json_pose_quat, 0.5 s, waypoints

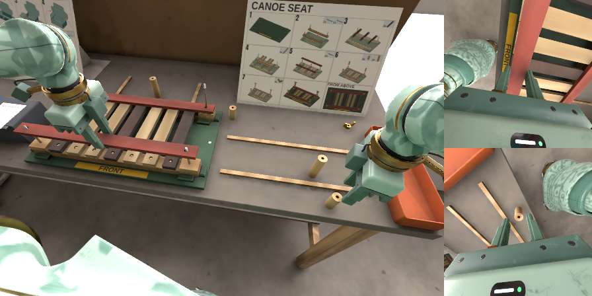R 451 -125 905, 0 1 -100, -100 1 0, 35. L 335 424 924, 0 -1 -100, 97 26 0, 31. Base. Head 25 52. Camera 164 32 1294, 56 26 -79, 42 -91 0
{"right": {"position": [0.451, -0.125, 0.905], "rotation": [0.003, -0.705, 0.710, 0.002], "gripper": 0.035}, "left": {"position": [0.335, 0.424, 0.924], "rotation": [0.004, 0.609, 0.793, -0.002], "gripper": 0.031}, "base": [0.000, 0.000, 0.000], "head": [0.436, 0.908]}

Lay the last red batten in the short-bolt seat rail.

{"left": {"position": [0.335, 0.423, 0.903], "gripper": 0.021}}
